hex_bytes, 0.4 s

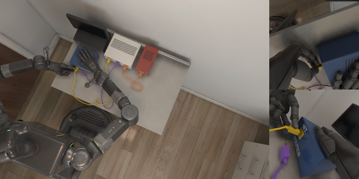R -318 1350 383, -26 90 35, -54 -44 72, 30, tips 54 104 75, 26 144 96, 3 154 101, -18 146 97, -40 123 86. L -405 1319 339, 97 24 -6, 24 -97 1, 4, tips 13 -37 123, 23 -54 124, 6 -59 125, -10 -43 56, -22 -42 51. Base. Camera 1363, 0 99 15, 100 0 0

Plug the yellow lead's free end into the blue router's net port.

7DA80A800800800800D8880F7FF80080D7F780980D7FE80880B7FF7FE7FB7FE7F27E07FA7FB7EB7FB84DFFF80080080080C7FB806800800800800800800800800800800800800
